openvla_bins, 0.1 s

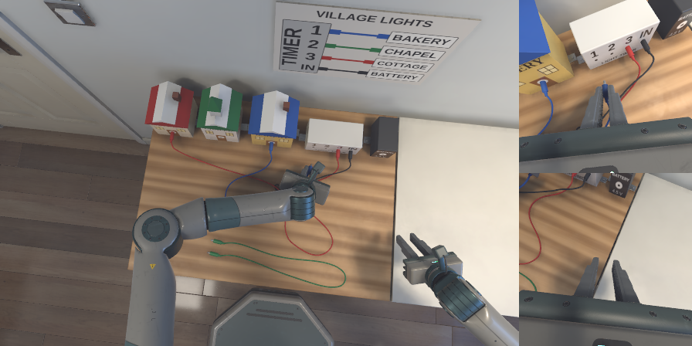R 420 190 1032, -7 -33 94, 99 -15 2, 28. L 154 -5 1120, 21 -31 93, 93 36 -9, 11. Base. Camera 1166, -2 -20 -98

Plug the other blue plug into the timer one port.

128 128 128 128 128 128 56 131 120 133 129 126 116 0 128 128 128
